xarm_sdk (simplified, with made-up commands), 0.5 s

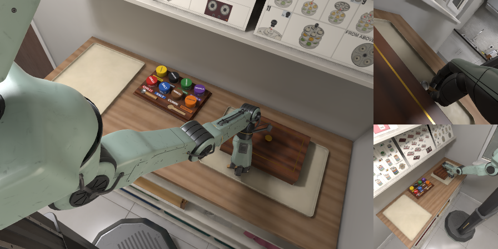R 625 -2 29, 0 1 -100, -68 -73 -1, 9, tips 19 41 149, 31 68 151, 9 70 150, -14 50 70. Base. Camera 124 -249 1075, 34 44 -83, 84 -54 5
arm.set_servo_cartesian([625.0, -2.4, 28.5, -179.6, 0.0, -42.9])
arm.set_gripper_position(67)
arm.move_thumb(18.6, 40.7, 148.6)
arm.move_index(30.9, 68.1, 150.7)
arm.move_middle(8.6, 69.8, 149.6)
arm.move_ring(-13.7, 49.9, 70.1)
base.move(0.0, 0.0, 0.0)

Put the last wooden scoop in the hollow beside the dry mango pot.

arm.set_servo_cartesian([635.8, 20.2, 87.3, -179.8, 0.4, -35.3])
arm.set_gripper_position(0)
arm.move_thumb(21.5, 53.8, 144.6)
arm.move_index(29.3, 60.3, 148.2)
arm.move_middle(7.8, 64.3, 147.5)
arm.move_ring(-13.7, 50.8, 68.1)
